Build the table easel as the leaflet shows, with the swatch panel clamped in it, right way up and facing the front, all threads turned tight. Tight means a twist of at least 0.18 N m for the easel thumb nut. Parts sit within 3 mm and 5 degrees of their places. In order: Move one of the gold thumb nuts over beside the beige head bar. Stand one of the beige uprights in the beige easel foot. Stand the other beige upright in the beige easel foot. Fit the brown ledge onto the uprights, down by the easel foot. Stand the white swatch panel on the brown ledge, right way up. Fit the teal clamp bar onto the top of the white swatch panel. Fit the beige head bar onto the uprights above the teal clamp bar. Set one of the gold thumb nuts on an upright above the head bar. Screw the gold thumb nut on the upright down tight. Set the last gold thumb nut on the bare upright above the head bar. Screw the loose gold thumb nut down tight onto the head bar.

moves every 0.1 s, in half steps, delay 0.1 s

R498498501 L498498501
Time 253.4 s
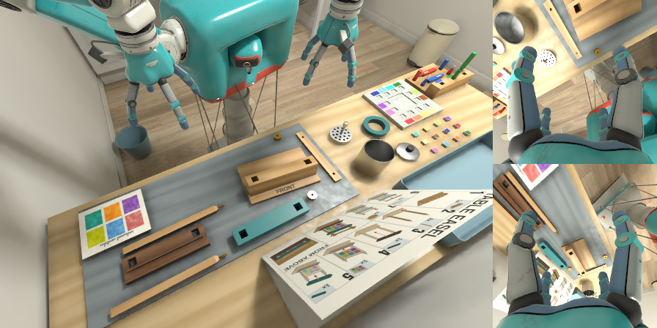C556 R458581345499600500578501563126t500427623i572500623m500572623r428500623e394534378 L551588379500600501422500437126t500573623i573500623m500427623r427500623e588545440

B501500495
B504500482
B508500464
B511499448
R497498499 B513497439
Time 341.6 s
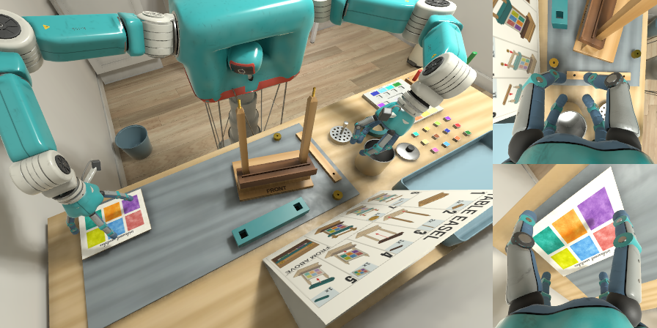C556 R403643311500600500561500421126t500427623i573500623m500573623r427500623e377561372 L575621344451586486416457531039t500526623i526500623m500474623r474500623e626580419

R500498500
hold
Rt500488494i510500494m500512494r487500493
Ri513500493r485500492
Ri514500492r485500491
Ri513500491r487500490
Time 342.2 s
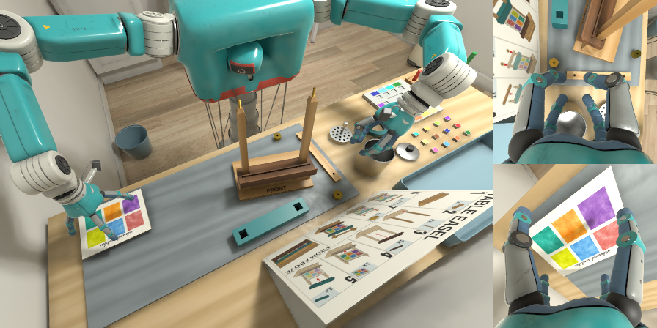C556 R403643311500600500561500421126t500419619i580500620m500580620r419500619e378561372 L575621344451586486416457531039t500526623i526500623m500474623r474500623e626580419

Rt500499499i510500492r489500491
Ri509500492r490500492
Ri508500493
hold
hold
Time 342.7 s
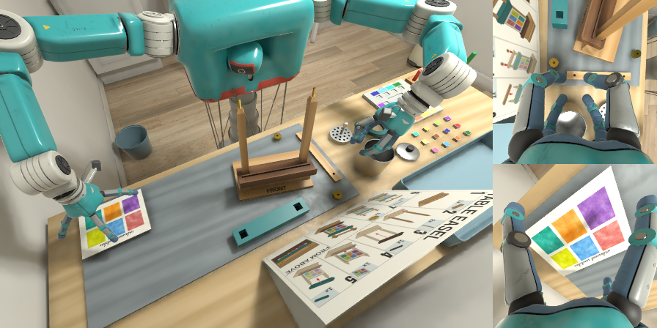C556 R403643311500600500561500421126t500415617i595500609m500585617r402500607e378561372 L575621344451586486416457531039t500526623i526500623m500474623r474500623e626580419

hold
R503506501
R504518499499500498500
R506532498
R508540497499500498500
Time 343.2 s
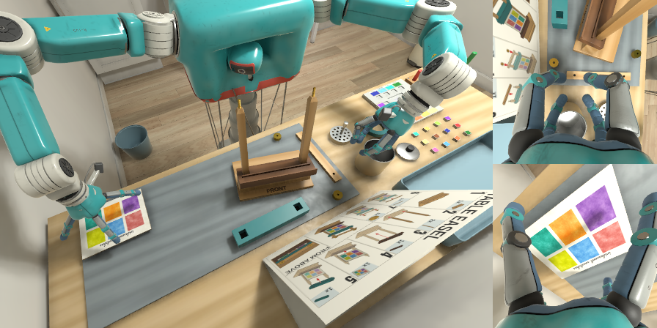C556 R404646310501600500561500421126t500415617i597500607m500585617r401500606e378561371 L575621344451586486416457531039t500526623i526500623m500474623r474500623e626580419

R506538498
R502530499
R500520500
R499512503
R501504502
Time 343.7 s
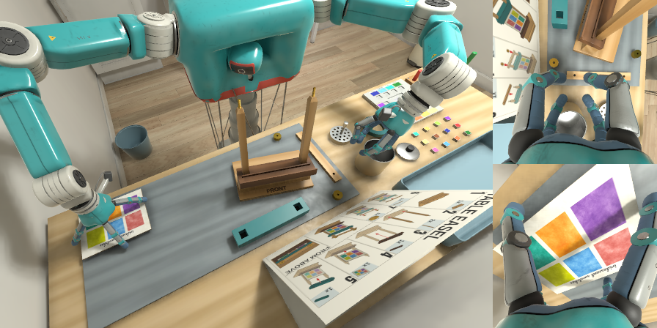C556 R405655310501600500561499420126t500415617i597500607m500585617r401500606e380564367 L575621344451586486416457531039t500526623i526500623m500474623r474500623e626580419

hold
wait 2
Rm500492504
Rt500508504
hold
Rt500507504
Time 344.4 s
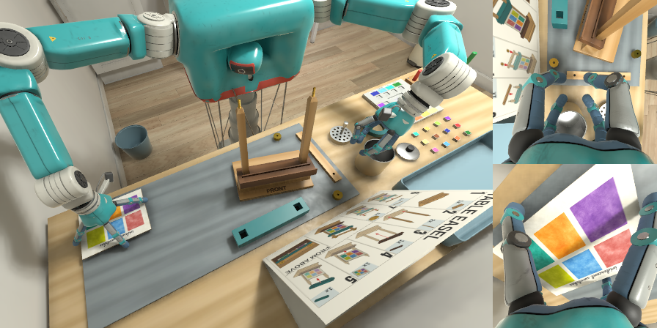C556 R405655310501600500561499420126t500416617i597500607m500580620r401500606e381565367 L575621344451586486416457531039t500526623i526500623m500474623r474500623e626580419

Rt500504502
Rt500507503m500497502
Rt500509504m500495503
Rt500509504m500493504
Rt500508504m500490505
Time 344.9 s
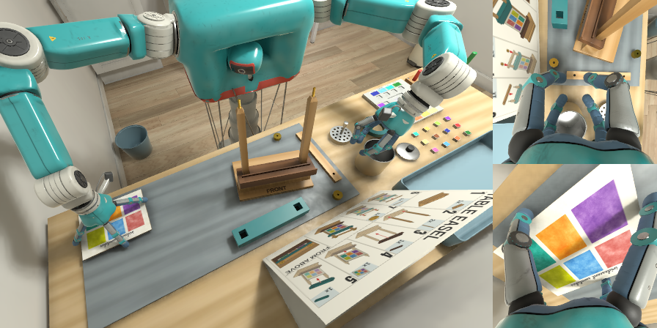C556 R405655310501600500561499420126t500424621i597500607m500580620r401500606e381565367 L575621344451586486416457531039t500526623i526500623m500474623r474500623e626580419

Rm500487505
Rt500506503m500488505
hold
Rt500506501m500494502
Rt500507501m500496501
hold
Rm500495502
Rt500505501m500493503
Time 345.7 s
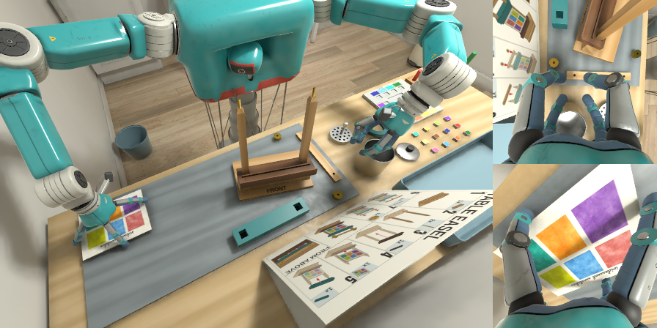C556 R405655310501600500561499420126t500425621i597500607m500580619r401500606e381565367 L575621344451586487416457531039t500526623i526500623m500474623r474500623e626580419

hold
Rt500505500
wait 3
R499484503
R499470503
R503448501
R509426501499498496500
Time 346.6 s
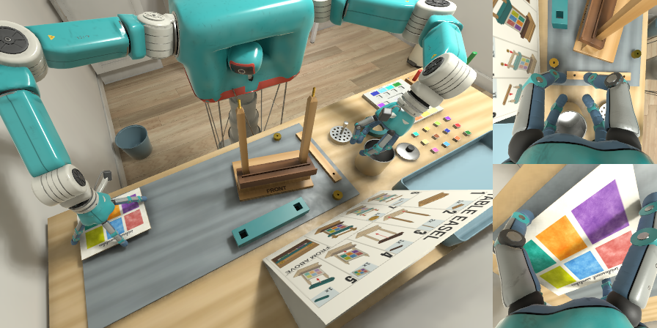C556 R405653310501600500561499420126t500425619i597500607m500580619r401500606e380564368 L575621344451586487416457531039t500526623i526500623m500474623r474500623e626580419

R527410503497492492500e489474523
R546404504496484489500e492476520
R559400504495480485500e495478517
R565400504496478482500
R568398505496476482500
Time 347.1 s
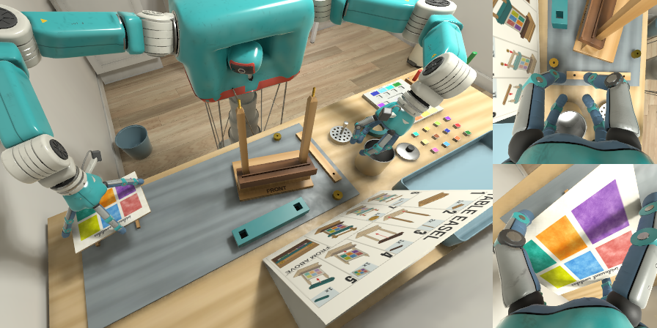C556 R414630310510600498568492427126t500425619i597500607m500580619r401500606e377558374 L575621344451586487416457531039t500526623i526500623m500474623r474500623e626579419

R570400506494476483500
R572402506493476481500
R577406506494474479500
R580410505494472479500e523476487
R587416505492470477500e528474483
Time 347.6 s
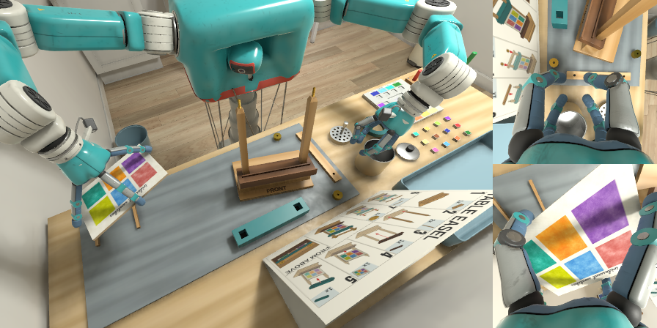C556 R434604312527596497580475446126t500425619i597500607m500580619r401500606e379553374 L575621344451586487416457531039t500526623i526500623m500474623r474500623e626579419

R592422507491470476500e531478480
R596430506493468475500
R600438506492466473500
R606446506490464472500 L498494501
R609460507490462472500 L496478499
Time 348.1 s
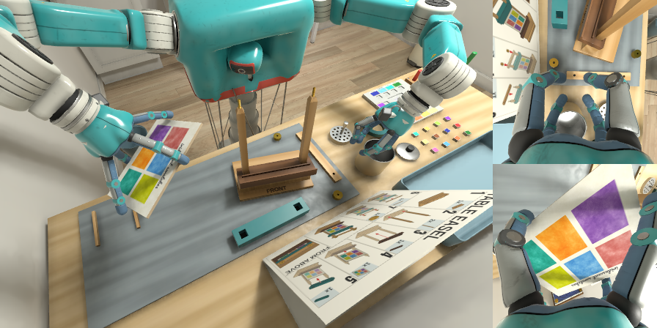C556 R460584313548588501585454473126t500425619i597500607m500579619r401500606e389548367 L575621344451586486416457531039t500526623i526500623m500474623r474500623e626579419

R613472508489460470500e554498461 L490458495497498499500
R615488507491460469500 L483428489497498497500
R618504508491460469500e558534449 L476402485495498498500
R615522507489460470500e559566440 L470390483495496498500
R611534507489462470500e565582440 L468390482494496496500
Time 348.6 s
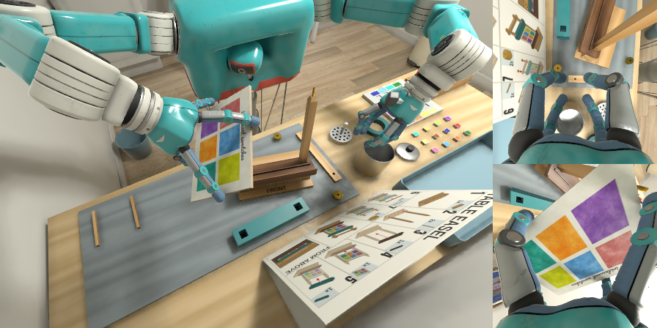C556 R492578315567572516572431508126t500425619i597500607m500579619r401500606e404551356 L572607341452586484415458531039t500526623i526500623m500474623r474500623e623572417

R607546508492464471500e574590446 L467390478494496496500
R605554509492466473500e582590455 L464392477492494496500
R601560508490466474500e590586465 L457398471490494495500
R593562509491468476500 L449408465489494493500
R570550506493476481500 L435436456487492492500
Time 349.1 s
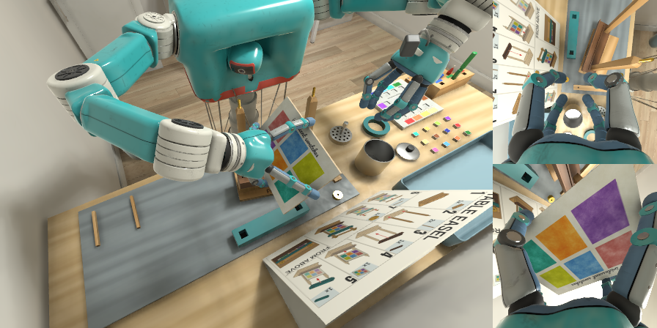C556 R521591317575555536544417536126t500425619i597500607m500579619r401500606e425574342 L563578334456587476412464530039t500526623i526500623m500474623r474500623e610557410

R546532504496486489500 L426472448487490492500
R523512504498494494500 L440500458487490494500
R506502504499498498500 L461514474490494497500
L483512489495498498500
R499496503
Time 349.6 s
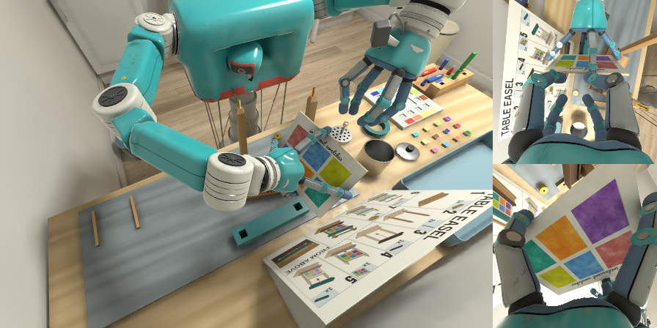C556 R532599318575549544530415543126t500425619i597500607m500579619r401500606e437582341 L548572322464586464408472526039t500526623i526500623m500474623r474500623e595551403

hold
hold
hold
hold
L497504499
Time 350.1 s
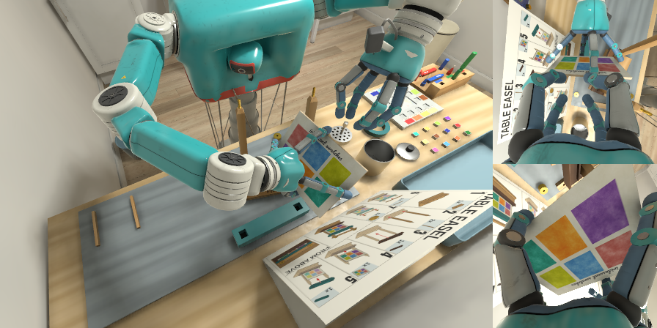C556 R532599318575549544530415543126t500425619i597500607m500579619r401500606e437582341 L547573322464586463407473526039t500526623i526500623m500474623r474500623e595552403

L497514492498498501500
L495528485
L493536481498498501500
L491536482
L490532484
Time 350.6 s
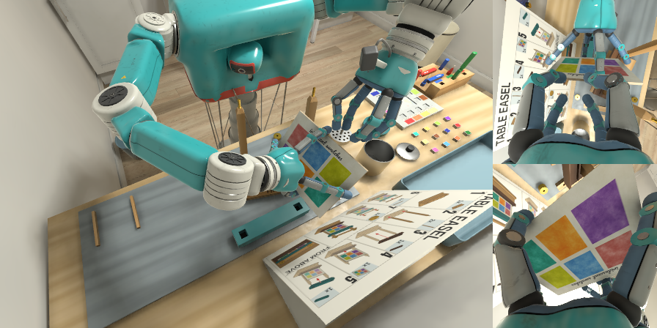C556 R532599318575549544530415543126t500425619i597500607m500579619r401500606e437582341 L546579318464585462407473526039t500526623i526500623m500474623r474500623e594555401

L490526489498500501500
L490522491
L492514495
L494508496
hold
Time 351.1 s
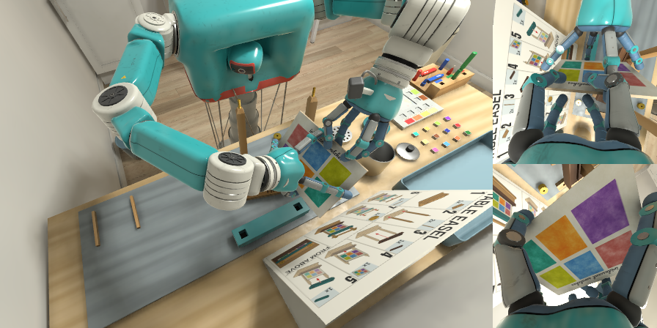C556 R532599318575549544530415543126t500425619i597500607m500579619r401500606e437582341 L544586315464585462407473526039t500526623i526500623m500474623r474500623e593559399

hold
hold
Lt500496500i496500500m500504500r504500500
hold
Lt500496500m500504500
Lt500496500i496500500m500505500r504500500
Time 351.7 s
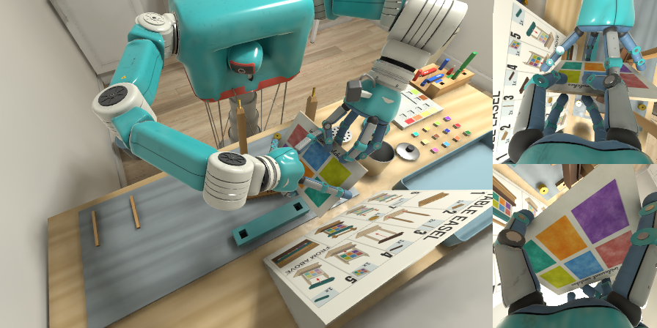C556 R532599318575549544530415543126t500425619i597500607m500579619r401500606e437582341 L544587314464585461407473526033t500523623i523500623m500476623r476500623e592559399

Lt500496500i496500500r504500500
Lt500496500i496500500m500505500
Lt500496500i496500500m500505500r504500500
Lt500496500i496500500m500505500r504500500
Lt500496500i496500500m500505500r504500500
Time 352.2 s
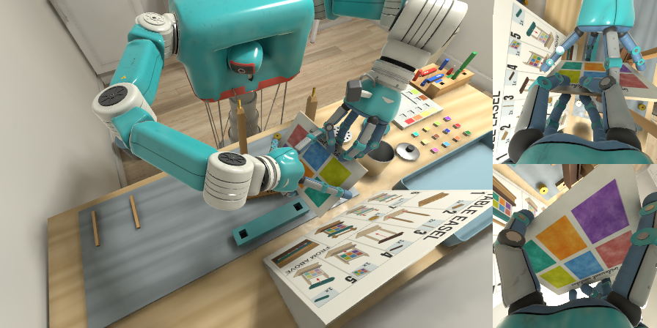C556 R532599318575549544530415543126t500425619i597500607m500579619r401500606e437582341 L544587315464585461407473526023t500518623i519500623m500482623r481500623e592559399

Lt500496500i496500500m500505500r504500500
Lt500496500i496500500m500505500r504500500
Lt500496500i495500500m500505500r504500500
Lt500496500i495500500m500505500r504500500
Lt500501500i495500500r504500500
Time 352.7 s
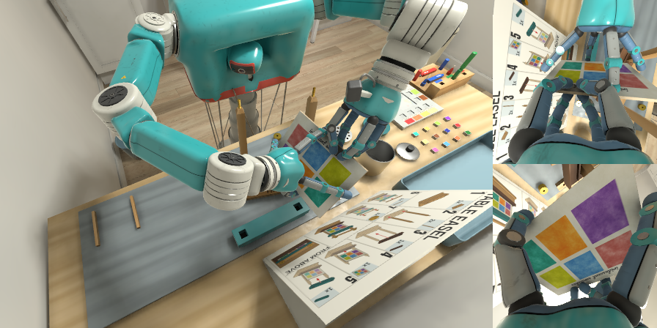C556 R532599318575549544530415543126t500425619i598500607m500579619r401500606e437582341 L544587314464585461407473526011t500512623i513500623m500488623r486500623e592559399

Lt500501500i499500500m500500499r504500500
Lt500499500i498500500m500503499r501500500
Lt500489494i485500491m500517490r514500492
Lt500479488i472500480m500529480r526500481
Lt500475481i465500469m500536469r533500471
Lt500477483i467500471m500534470r531500473
hold
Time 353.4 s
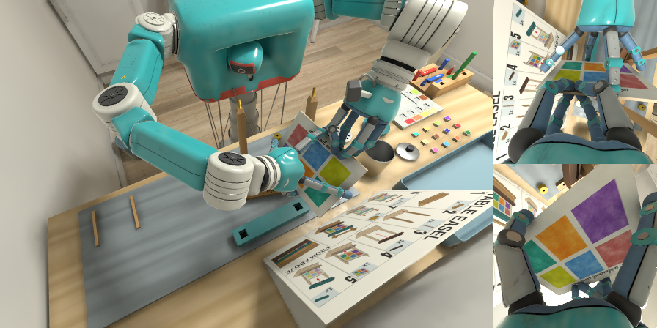C556 R532599318575549544530415543126t500425619i598500607m500579619r401500606e437582341 L544587314464585461407473526003t500508622i509500623m500492623r491500622e592559399

hold
Rt500488495m500512493
Rt500485492m500514491
Rt500487492m500514490
Rt500489492m500509493
Rt500493496m500502499
Rt500498500m500498501
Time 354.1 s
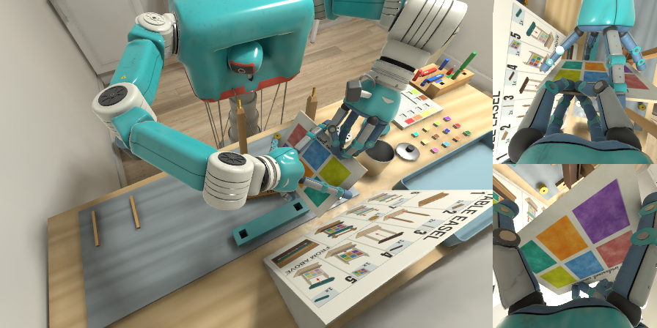C556 R532599318575549544530415543126t500410611i598500607m500593611r401500606e437582341 L544587315464585461407473526003t500508622i509500622m500492623r491500622e592559399

Rt500502503m500497503
Rm500497502
Rt500502502
hold
hold
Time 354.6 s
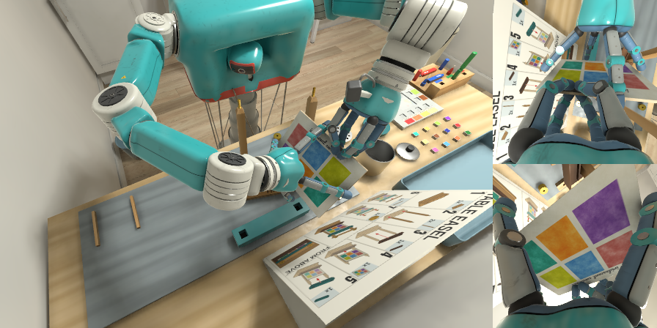C556 R532599318575549544530415543126t500409612i598500607m500590613r401500606e437582341 L544587314464585461407473526003t500508622i509500622m500492623r491500622e592559399

R490492497
R479484490
R463474481
R449468476499500503500
R429472481490496512500
R414484493482494526500 L499496504500498500500
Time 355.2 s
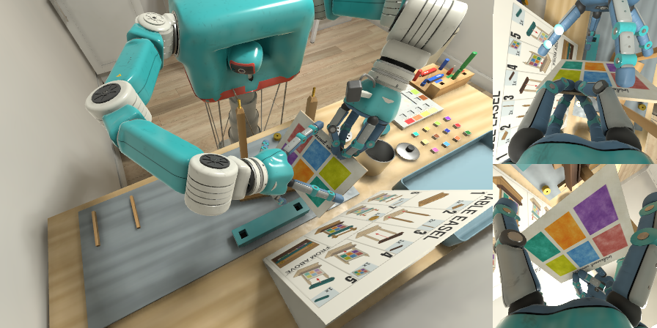C556 R525595314575550544531415543126t500410612i598500607m500590613r401500606e434580341 L544587314464585461407473526003t500508622i509500622m500492623r491500622e592559399

R408500506475492537500 L507492519504490499500i467499471m500534469r530499474
R409510514471490543500 L517488536508480497500
R409514520467490544500e446450515 L530484559511468496500
R409514520468490546500 L534482575517456494500
R409516520468488546500 L527484575518450491500e524448538
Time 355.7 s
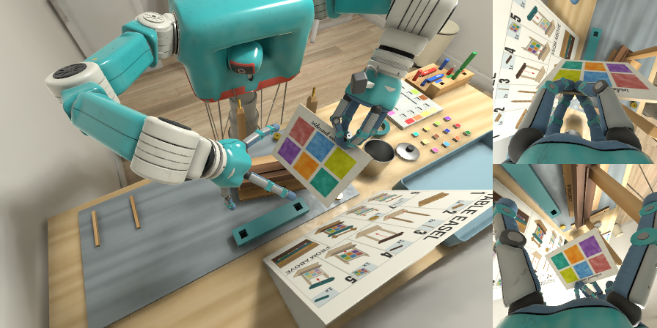C556 R501597315551580532551442564126t500410612i598500607m500590613r401500606e420569344 L547586321472588461404474510003t500508622i509500622m500492623r491500622e598555403

R411516519468488546500 L516488562520448491500
R411516519468490546500 L501496544521446492500
R417516517471490543500 L486504531521446492500
R435512515477492532500 L468510516521448492500t500478484i467499471r530499474
R457508511485496523500 L453516500518448491500i467499471r530499474
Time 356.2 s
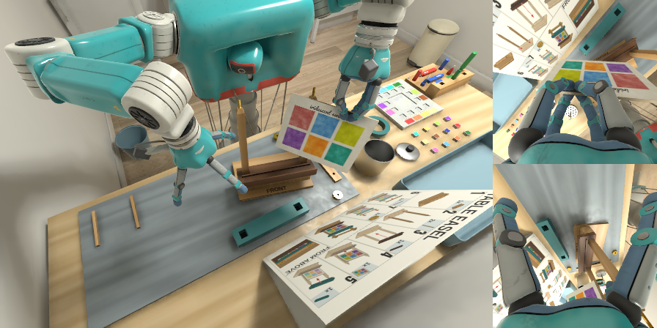C556 R476603319510599507559488580126t500410612i598500607m500590613r401500606e408561350 L551584336496595470410484460003t500508622i509500622m500492623r491500622e597544408

R479502506491498512500 L436524481518448491500i467499471m500535468r530499474
L423532470518448491500i467499471r530499475
L421540482516456492500i467499471r530499475
L430542506511466496500i467499471r530499475
R501496504 L457534533506480498500i467499471r530499475
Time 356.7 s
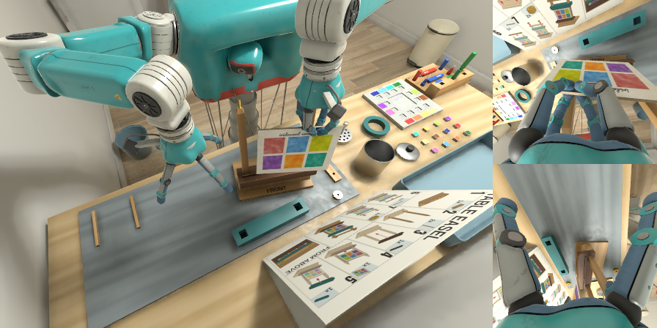C556 R470604320500600500558500582126t500410612i598500607m500590613r401500606e405559351 L534593333514599490437501422003t500508622i509500622m500492623r491500622e568548398

L479526548i467499471r530498475
L492516543i467499471r530498475
L495510532i467498471r530498475e529500502
Re501494502 Li467498471r530498475
L498498507i467498471r530498475
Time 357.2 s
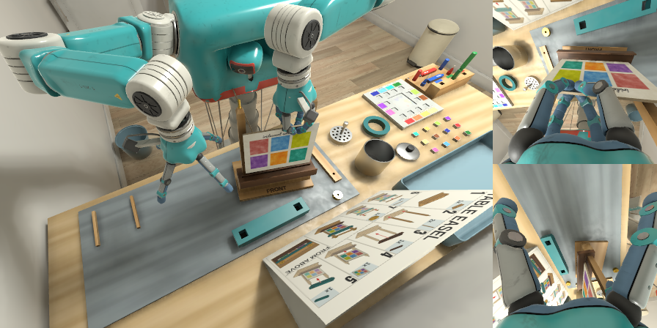C556 R470604320500600500557500582126t500410612i598500607m500590613r401500606e405560351 L527600342516599494445504417003t500508622i509500622m500492623r491500622e569549398

Li467498471r530498475
Li467498471r530498475
Rt500515509i477500515m500478511r524500515 Li467498471r530498475
Rt500530511i463500516m500470510r538500517 L501500502i467498471r530498475
Ri466500514 L499504504i467498471r530498475
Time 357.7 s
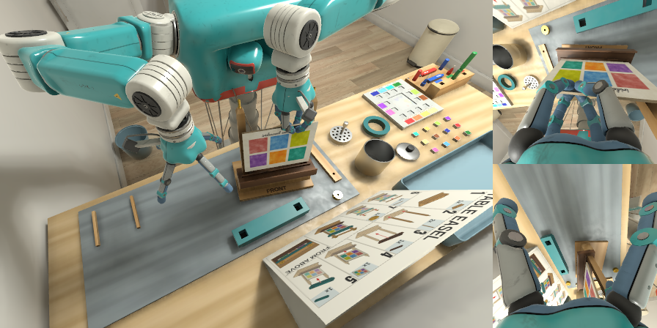C556 R470604320500600500557500582126t500412614i595500609m500587615r405500609e405559351 L527600342515599494444504417003t500508622i509500622m500492623r491500622e570549397

Ri477500505m500482502r523500505 L499508509498498501500i467498471r530498475
Rt500507500i485500501m500488500r515500501 L498512511i467498471m500535467r530498475
Rt500503500i494500500m500493500r506500500 L497514510i467498471r530498475
Ri494500500m500495501r506500500 L496514508497500499500i467498471r530498475
Rt500503500 L498512505496500499500i467498471r530498475
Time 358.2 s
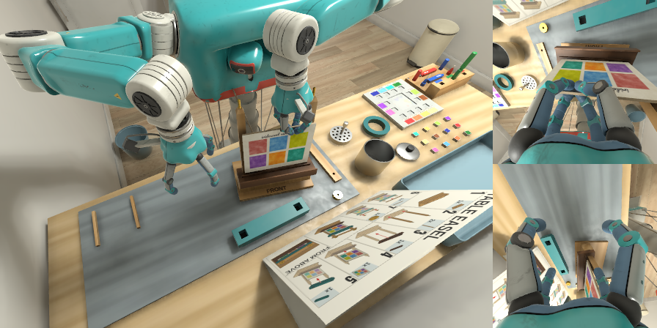C556 R470604320500600500558500582101t500441623i556500623m500556622r444500623e405559351 L527603344515599493445503417003t500508622i509500622m500492623r491500622e572550397

Rt500505500 L499512504496500499500i467498471r530498475
Rt500501501i494500501m500494501r506500501 L499508504496500499500i467498471r530498475
Rt500508501i480500499m500481499r520500499 L499504504496500499500i467498471r530498475
Rt500501500i497500500m500498500r503500500 Li467498472r530498476
Rt500502499i504500500m500505499r496500500 Li467498472r530498476
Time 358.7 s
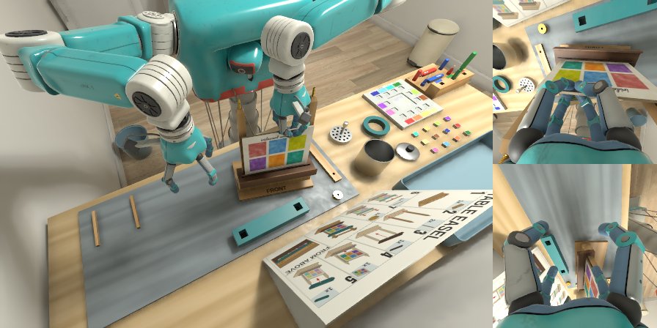C556 R470604320500600500558500582090t500445624i548500623m500548624r452500623e405559351 L527606345516598489445500416003t500508622i509500622m500492623r491500622e573550397

Rm500510500 Li467498471r530498476
Li467498471r530498476
Ri503500500r497500500 Lt500483489i473498480m500529477r524498483
Lt500494497i490499495m500511494r509499496
Lt500501500i501500500m500499500r499500500
Lt500502500i502500500m500498500r498500500
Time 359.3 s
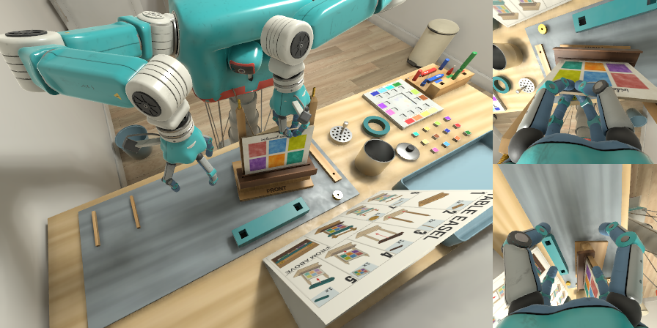C556 R470604320500600500558500582092t500447623i553500623m500552623r448500623e405559351 L527606345516598489445500416004t500509622i509500623m500491623r491500622e573550398

Lt500503500i503500500m500497500r497500500
Lt500504500i504500500m500496500r496500500
Lt500513500i513500500m500486500r487500500
Lt500513500i513500500m500485499r486500500
Lt500508500i509500500m500490500r491500501
